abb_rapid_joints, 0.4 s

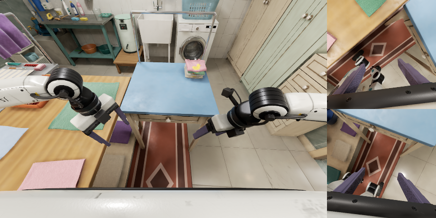R joints 99 64 -114 135 -104 63 62, 352 -190 894, 15 20 -97, 22 -96 -16, 100. L joints 89 61 -96 127 -91 78 124, 352 198 912, -1 -14 -99, 84 -54 7, 100. Torso joints 377. Base. Head 0 52. Camera 145 0 1339, 61 0 -79, 0 -100 0
T_ROB_R: MoveAbsJ [99.3,63.9,-113.8,135.5,-103.5,62.7,61.9], vmax, fine, tool0;
T_ROB_R: g_MoveTo 100.5;
T_ROB_L: MoveAbsJ [88.8,60.7,-95.7,127.4,-90.9,77.7,123.6], vmax, fine, tool0;
T_ROB_L: g_MoveTo 100.0;
Set_torso [377.3];
Set_base [0.0,0.0,0.0];
Set_head [0.1,52.1];

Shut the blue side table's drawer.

Stop;
